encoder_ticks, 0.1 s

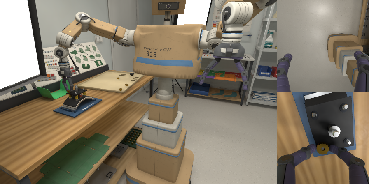R joints -48 129 20 89 -53 24 47, 384 -507 124, 1 0 -100, 27 96 0, 26, tips 0 -22 146, 0 21 146. L joints 143 35 -134 101 -74 38 -125, 388 332 285, 0 0 -100, 0 -100 0, 126, tips 0 75 146, 0 -74 147. Torso joints 503. Base. Camera 1026 299 485, -83 -41 -38, -44 90 -2
1498,3519,2272,3063,1446,2326,2582,26,0,-22,146,0,21,146,3678,2448,528,3192,1202,2481,621,126,0,75,146,0,-74,147,503,0,0,2048

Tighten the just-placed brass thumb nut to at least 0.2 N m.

1506,3536,2237,3064,1481,2342,2288,26,0,-20,146,0,21,146,3677,2449,528,3193,1204,2480,622,126,0,75,146,0,-74,147,504,0,0,2048
